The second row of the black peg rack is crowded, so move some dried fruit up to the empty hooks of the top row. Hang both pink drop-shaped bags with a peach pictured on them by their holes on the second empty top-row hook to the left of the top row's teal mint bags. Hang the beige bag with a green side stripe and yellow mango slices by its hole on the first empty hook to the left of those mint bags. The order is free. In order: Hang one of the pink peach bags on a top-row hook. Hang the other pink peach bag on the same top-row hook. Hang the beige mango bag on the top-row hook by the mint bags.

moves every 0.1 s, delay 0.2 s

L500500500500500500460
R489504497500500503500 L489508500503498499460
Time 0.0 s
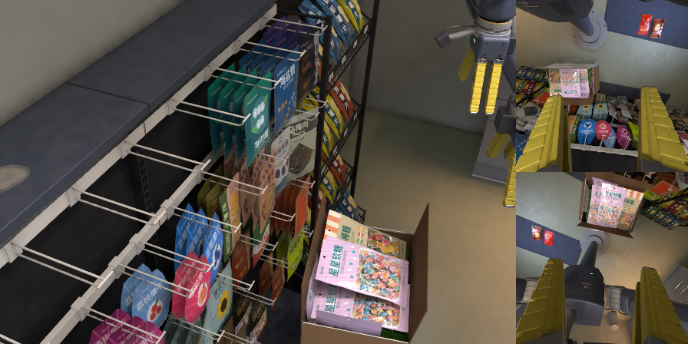C538 R615655509500600500514500599110e643633582 L610658443500600500486500401110e616636365

R472511492500501507500 L473521501509494498460
R458516488501501510500 L459532500513490497500
R454517488501501511500 L456535501514488497460
R457516489500501512500 L458533502514487497460
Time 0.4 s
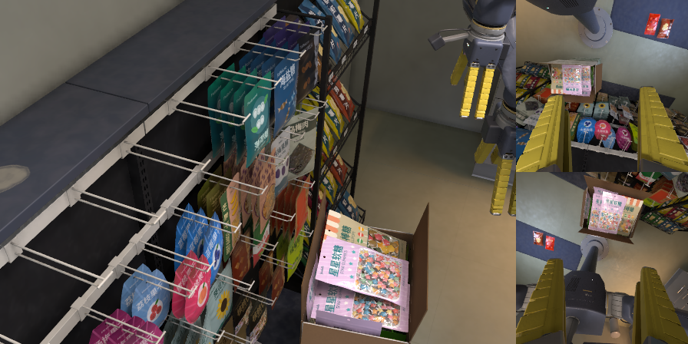C538 R607658507494600500514501599110e640634581 L603664443502600508492508401103e612641363

R457516489500501513500 L458532502515486497460
R455517488501500513500 L456533501515485497464
R456516487501500512500 L457533500514483496500
R456516488500501512500e479515491 L458533501514482496500
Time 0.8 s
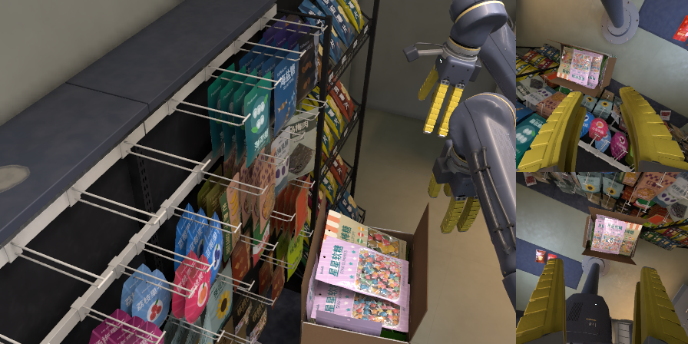C538 R589665502478597502515502599110e633638577 L585678444503596528512528405051e601660355

R456516488500501512500e478516491 L457533502514482496500
R456516488500501513500 L456533501514482496500
R457516488500501513500 L456532500514481495500
R456517488500501512500 L457532500515481495500
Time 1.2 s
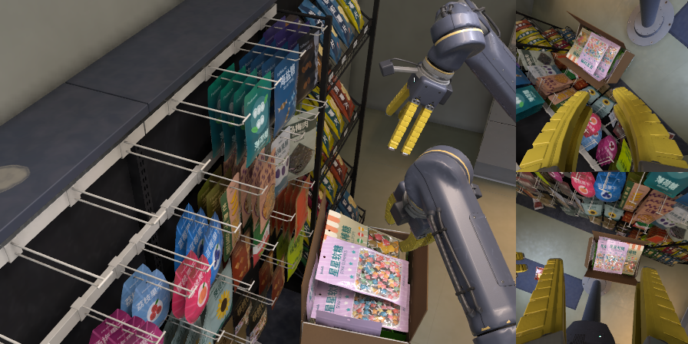C538 R571671497462593503516503599110e624643573 L567692445500589546537543418036e596678347

R455516488501500512500 L456532500515481495500
R456516488501500513500 L456532500516482494500
R457516489500501513500e481519489 L456532501516482494500
R456516488500501513500e480521488 L456532501517483493500
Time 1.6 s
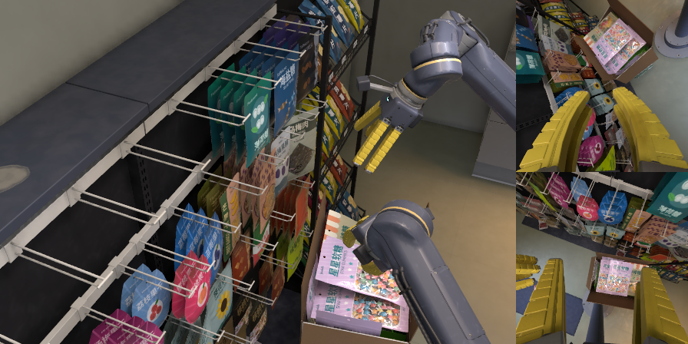C538 R552678493448585504516505599110e617649568 L549705445493578562560553441036e594694342

R455516488500501512500 L456531501518484492500
R456516488501500512500 L456532501518485491500
R456516488501500513500 L456532501518486491500e499536501
R456516488501501513500 L456532501519487491500e498536505
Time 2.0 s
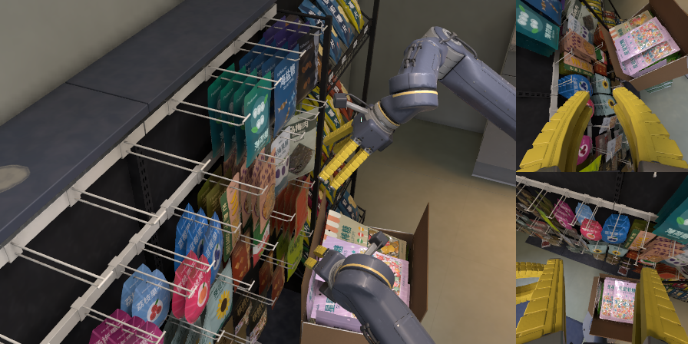C538 R534685488435575506517507598110e609656563 L531718445485562577577556470036e594710340

R457516488500501513500 L456531500519487490500
R467512491500500510500 L455532500518488490500
R484506496 L455532501518488490500
L456532502518488491500
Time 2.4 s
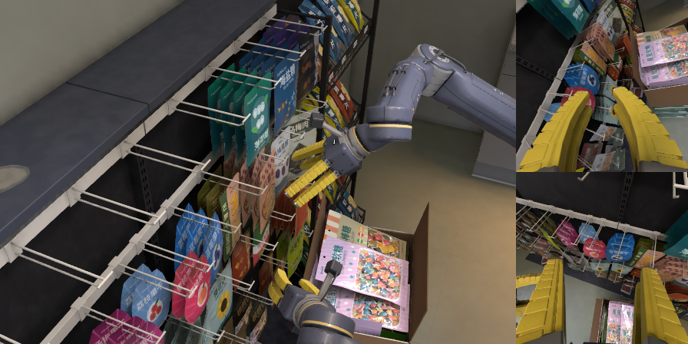C538 R517692483423564507516509598110e602664556 L513731445478544587588547498036e592725342

L457532501517488491500
L456532501516489491500
L455532501516489492500
L455533501516488493500
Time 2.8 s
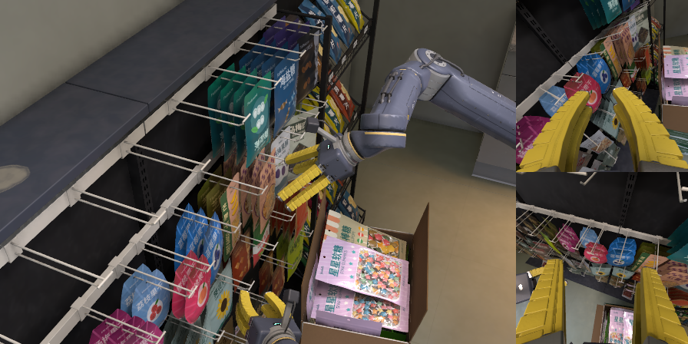C538 R515692483422562507516509598110e600666555 L495744446469527591592531522036e589740350

L456532500515487493500
L462525505511490495500
L470513513505494498500
L476504520
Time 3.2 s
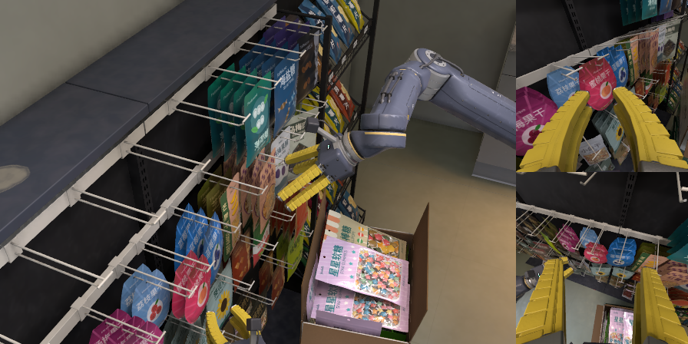C538 R515692483421562507516509598110e600666555 L477758446457512590590514541036e585754365

L478500521
L478501521
L478501520
L484500516
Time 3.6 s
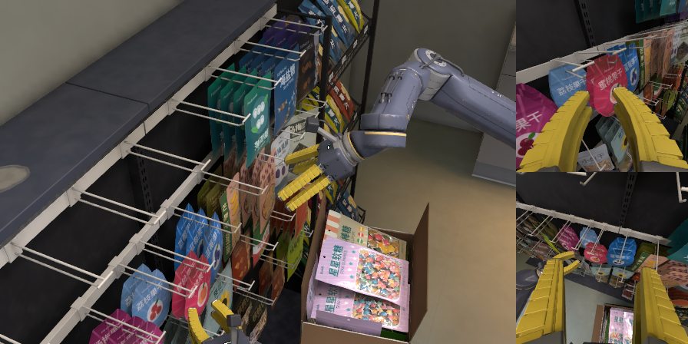C538 R515692483421562507516509598110e600666555 L467760453455510589589512544036e579754379

L492500508
hold
R500500500
hold
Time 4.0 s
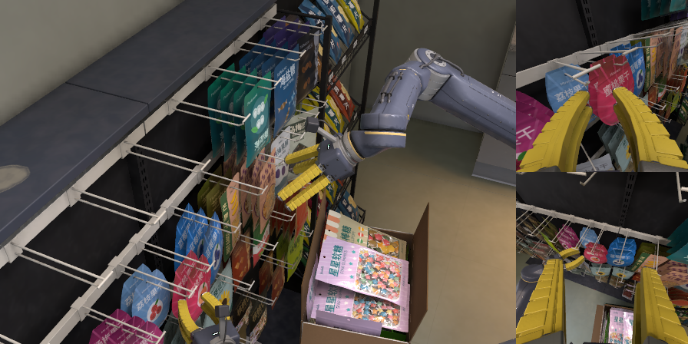C538 R515692483421562507516509598110e600666555 L462761458454510588589512544036e574749392

hold
L497499501500499500500
L494498502501498501500
L493498507501498501500
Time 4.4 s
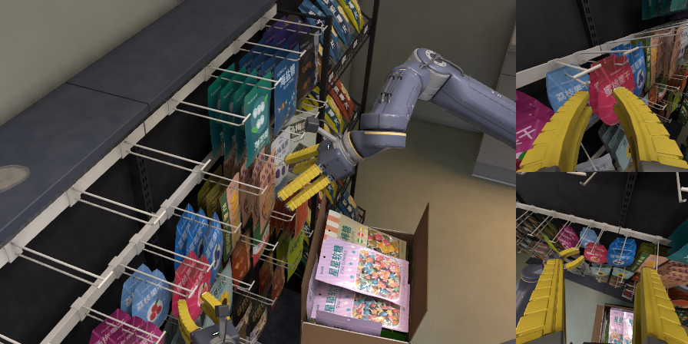C538 R515692483421561507516509598110e600666555 L462761458454510588589512545036e574749392

L494500510500498500500
L495500513
L495502513
L495502515
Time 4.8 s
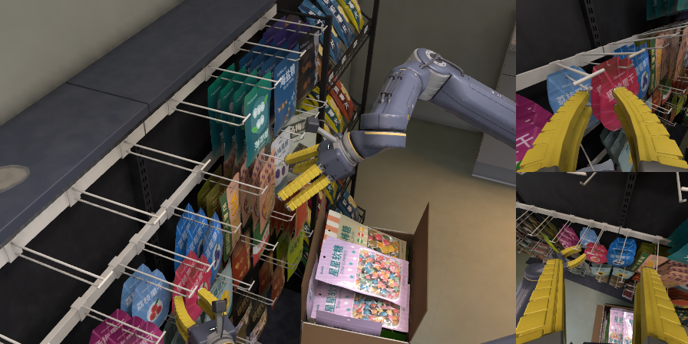C538 R515692483421561507516509598110e600666555 L459760461452509587587513547036e573748396

L495502515
L497500509
hold
hold
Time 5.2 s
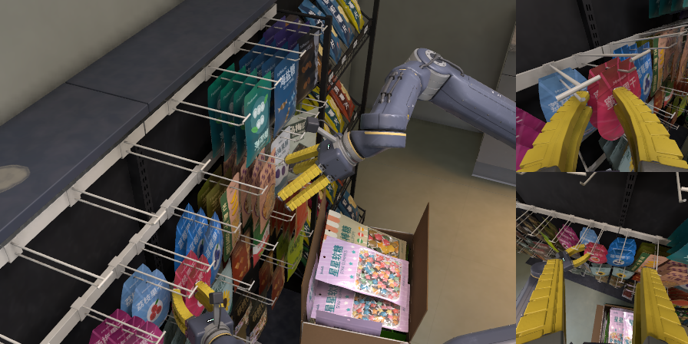C538 R515692483421562507516509598110e600666555 L458761467452509587587513547036e571746404

L500501500500500500463
hold
hold
hold
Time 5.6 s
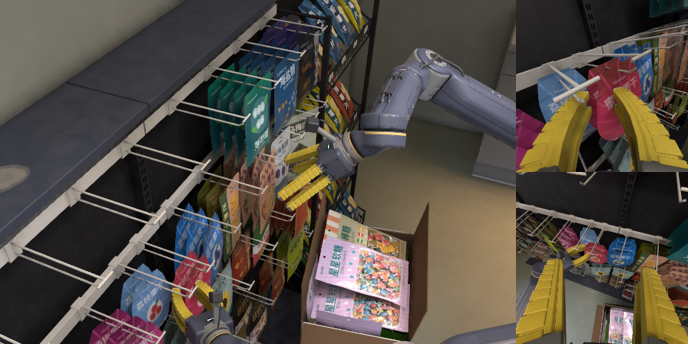C538 R515692483421561507516509598110e600666555 L457761467452509587587513547036e571745405

hold
hold
hold
hold
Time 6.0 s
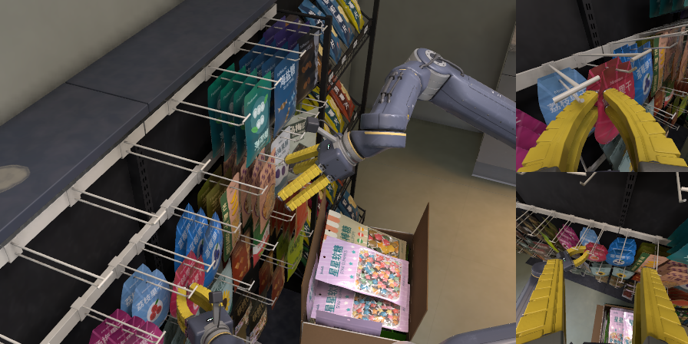C538 R515692483421561507516509598110e600666555 L457761467452509587587513547001e571745405

hold
hold
hold
hold
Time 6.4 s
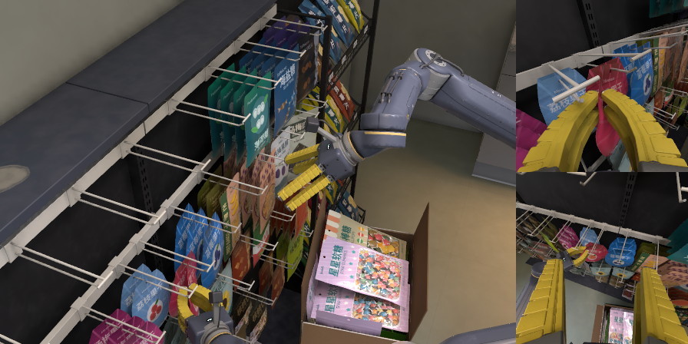C538 R515692483421561507516509598110e600666555 L457761467452509587587513547000e571745405

L508499496
L517499491
L523498487
L523495488
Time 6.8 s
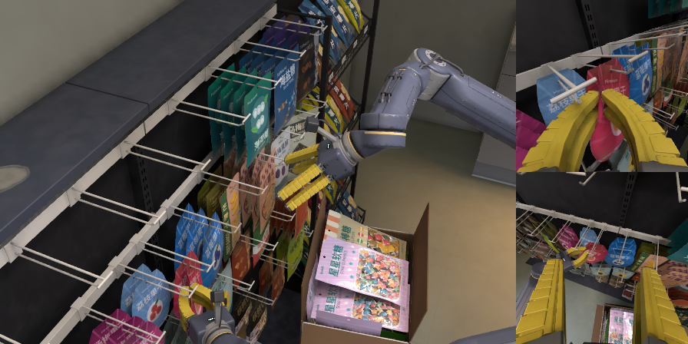C538 R515692483421561507516509598110e600666555 L459761466451510587587513547000e572747402

L522494489
L522494488
L525494488
L528492488
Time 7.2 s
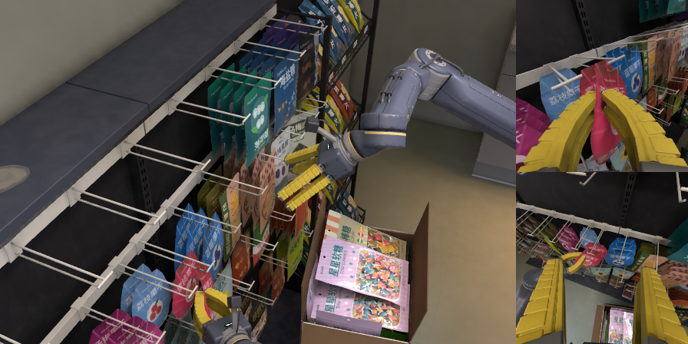C538 R515692483421561507516509598110e600666555 L468759461451510587587513548000e578755384

L525481493
L519468501
L513455509
L511449512
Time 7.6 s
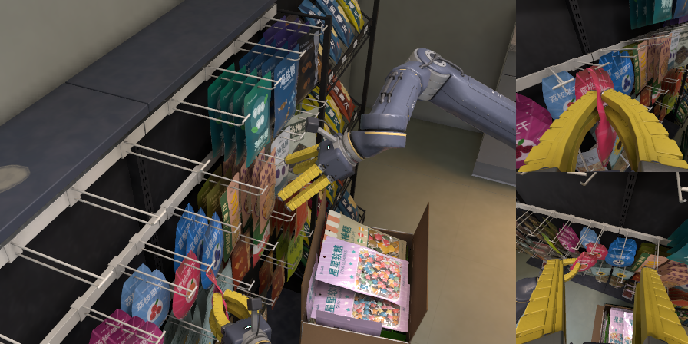C538 R515692483421561507516509598110e600666555 L479753458451509587587513548000e584757369

L509447512
L508447512501501499500e492463493
L506448510503502498500
L504450507505504497500
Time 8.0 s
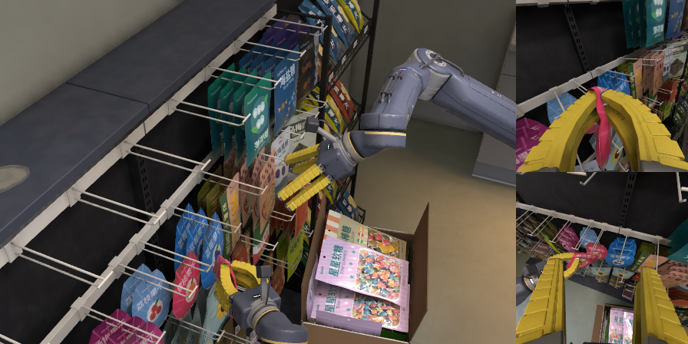C538 R515692483421561507516509598110e600666555 L483733462451509587587513547000e583745364

L501453505508506495500
L499453503510507494500
L498453502511507494500
L498453502511507494500
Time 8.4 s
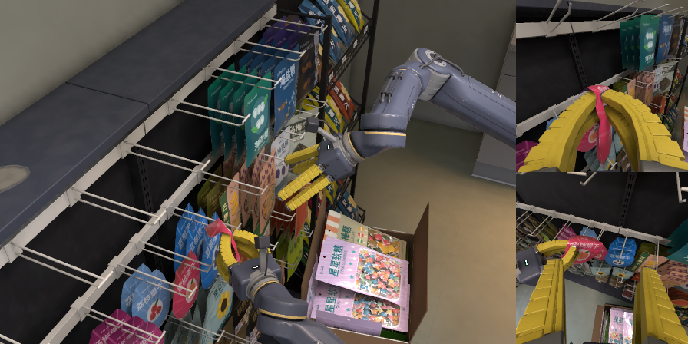C538 R515692483421561507516509598110e600666555 L484712465457504590590503542000e579734365

L498453501511507493500
L498456501510507493500
L499470501507504496500
L499488501
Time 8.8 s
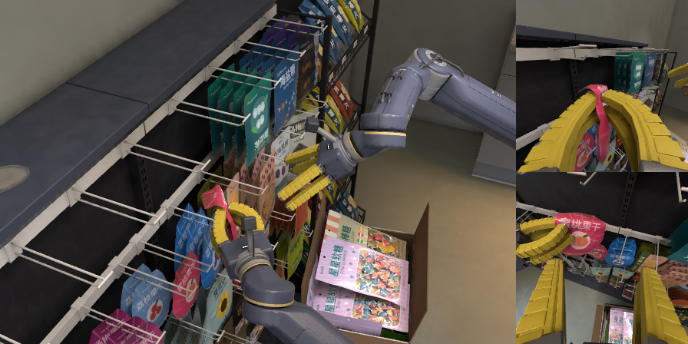C538 R515692483421562507516509598110e600666555 L484693465467494594594489532000e575728372

L500499500501500500500
hold
L500500500
hold
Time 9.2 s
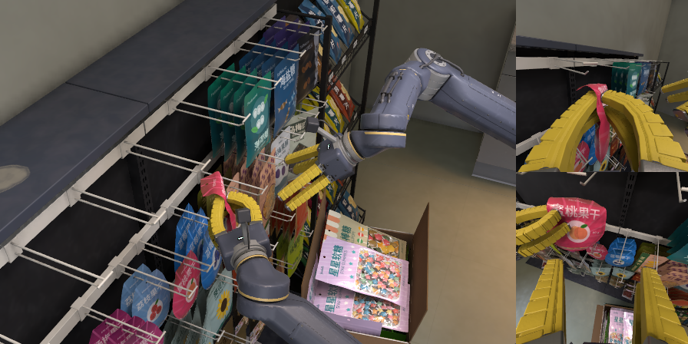C538 R515692483421561507516509598110e600666555 L483688466469491595594485529000e574725375

hold
hold
hold
hold
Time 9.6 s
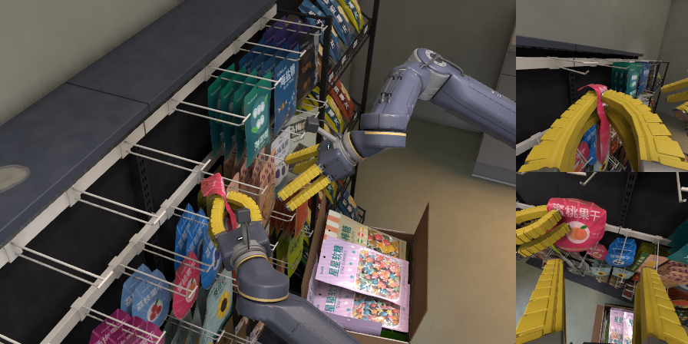C538 R515692483421561507516509598110e600666555 L483688466469491595594485529000e574725375

hold
hold
hold
hold
